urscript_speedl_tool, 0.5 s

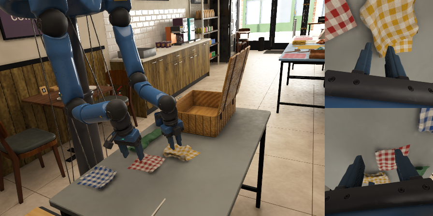R -154 508 867, 13 97 23, -91 2 42, 61. L 20 572 1044, 11 98 15, 86 -17 49, 29. Base. Camera 1451, -3 34 94, 100 7 0

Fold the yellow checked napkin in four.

speedl(in_tool([0.000, 0.000, 0.000, 0.00, 0.00, 0.00]), a=5) # right
rq_move(90) # right
speedl(in_tool([-0.010, 0.012, -0.015, 0.13, -0.10, 0.63]), a=5) # left
rq_move(172) # left
set_base([0.000, 0.000, 0.000])
